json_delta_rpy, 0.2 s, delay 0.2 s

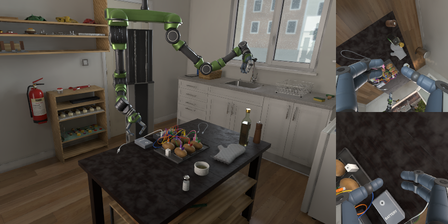R 437 -217 906, 42 -1 -91, -31 -94 -13, 34, tips 0 -26 129, 12 25 131, -12 25 131. L 486 663 1293, 29 -21 -93, 90 -27 34, 34, tips 0 27 129, 12 -25 131, -12 -25 131. Base. Camera 1768 -665 1549, -84 43 -32, 45 89 2

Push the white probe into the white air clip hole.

{"base": {"forward": -9.9, "left": 30.3, "turn_left": -1.4}}
